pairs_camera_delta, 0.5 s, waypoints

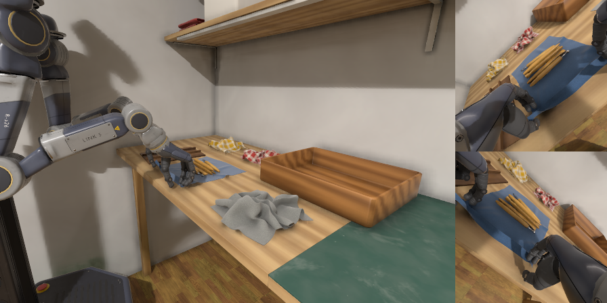R -157 94 753, -2 97 26, 76 -15 63, 20, tips 15 29 124, 21 64 126, 4 65 125, -13 65 122, -28 66 109. L -261 44 926, -2 97 26, -87 11 -48, 21, tips 15 -29 124, 23 -64 126, 6 -65 125, -10 -40 66, -22 -39 59. Base. Camera 1070, 1 -96 -27

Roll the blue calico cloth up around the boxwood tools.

R: position x=-25 y=+5 z=-18 rotation rx=-0.8 ry=-0.4 rz=+1.5 grip=+1 thumb thumb_x=+0 thumb_y=-2 thumb_z=+0 index index_x=+0 index_y=+2 index_z=+0 middle middle_x=+0 middle_y=+2 middle_z=+0 ring ring_x=+0 ring_y=+2 ring_z=+0 little little_x=+0 little_y=+3 little_z=+0 | L: position x=-28 y=+6 z=-19 rotation rx=-0.8 ry=-0.4 rz=+1.4 grip=+1 thumb thumb_x=+0 thumb_y=+2 thumb_z=+0 index index_x=+0 index_y=-2 index_z=+0 middle middle_x=+0 middle_y=-2 middle_z=+0 ring ring_x=+0 ring_y=+0 ring_z=+0 little little_x=+0 little_y=+0 little_z=+0
